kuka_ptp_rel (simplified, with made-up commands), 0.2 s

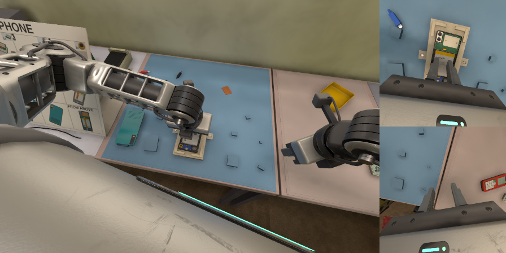R joints 63 55 -86 132 -130 80 39, 361 -167 94, 30 5 -95, 62 -77 15, 40. L joints 56 39 -90 125 -139 90 96, 339 117 38, 26 4 -96, 15 -99 0, 20. Torso joints 455. Base. Head 22 60. Camera 102 25 502, 46 19 -87, 38 -93 0

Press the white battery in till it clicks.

L: PTP_REL {A1 -0.66, A2 -0.25, A3 -0.37, A4 -0.68, A5 -0.94, A6 -0.80, A7 0.07}
